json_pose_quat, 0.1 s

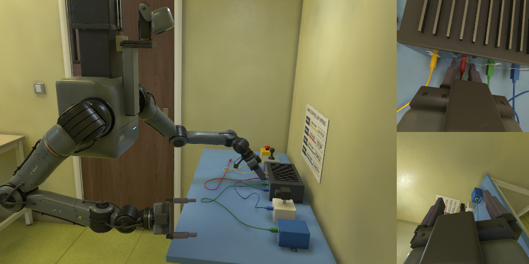R 363 -197 201, 99 15 4, 10 -45 -89, 94. L 646 519 56, 60 0 -80, 0 -100 0, 30. Base. Camera 476 -1043 720, -12 96 -27, 99 13 2
{"right": {"position": [0.363, -0.197, 0.201], "rotation": [0.420, -0.618, 0.316, -0.585], "gripper": 0.094}, "left": {"position": [0.646, 0.519, 0.056], "rotation": [0.000, -0.948, 0.001, -0.318], "gripper": 0.030}, "base": [0.000, 0.000, 0.000]}

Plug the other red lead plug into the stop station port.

{"left": {"position": [0.629, 0.521, 0.070], "rotation": [0.001, -0.949, -0.006, -0.317]}}
